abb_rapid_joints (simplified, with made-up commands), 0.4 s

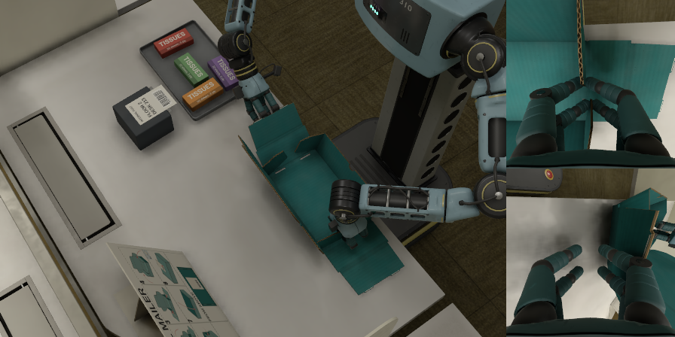R joints 24 60 -60 107 -83 43 112, 373 -117 793, 4 72 -69, 3 69 72, 22, tips 18 -19 132, 19 18 131, -19 19 131, -19 -19 131. L joints 44 54 -68 102 68 -86 -48, 391 251 786, -18 1 -98, 5 100 0, 0, tips 19 -1 127, 19 -15 129, -19 -7 126, -19 8 126. Torso joints 711. Base. Camera 948 687 2316, -27 -41 -87, -82 57 -2
T_ROB_R: MoveAbsJ [24.0,59.8,-59.9,107.4,-83.3,42.8,112.3], v10, fine, tool0;
T_ROB_R: g_MoveTo 21.7;
T_ROB_R: Set_thumb [18.4,-19.5,131.6];
T_ROB_R: Set_index [18.6,18.5,130.7];
T_ROB_R: Set_middle [-18.6,18.5,130.6];
T_ROB_R: Set_ring [-18.6,-19.2,131.2];
T_ROB_L: MoveAbsJ [43.8,54.1,-68.3,102.0,67.9,-86.4,-48.3], v10, fine, tool0;
T_ROB_L: g_MoveTo 0.0;
T_ROB_L: Set_thumb [18.9,-1.1,126.6];
T_ROB_L: Set_index [18.6,-15.1,128.7];
T_ROB_L: Set_middle [-18.6,-7.2,125.9];
T_ROB_L: Set_ring [-18.6,7.8,126.2];
Set_torso [711.3];
Set_base [0.0,0.0,0.0];

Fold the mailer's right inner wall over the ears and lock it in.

T_ROB_R: MoveAbsJ [31.6,51.2,-63.5,115.1,-101.3,45.1,136.3], v300, fine, tool0;
T_ROB_R: g_MoveTo 22.6;
T_ROB_R: Set_thumb [18.4,-19.4,131.6];
T_ROB_R: Set_index [18.6,19.4,131.7];
T_ROB_R: Set_middle [-18.6,18.8,130.7];
T_ROB_R: Set_ring [-18.6,-18.7,131.1];
T_ROB_L: MoveAbsJ [41.4,56.6,-68.7,105.7,63.2,-80.7,-46.2], v40, fine, tool0;
T_ROB_L: Set_thumb [19.3,-12.1,119.4];
T_ROB_L: Set_index [18.6,-4.8,125.4];
T_ROB_L: Set_middle [-18.6,0.0,122.5];
T_ROB_L: Set_ring [-18.6,0.3,122.6];
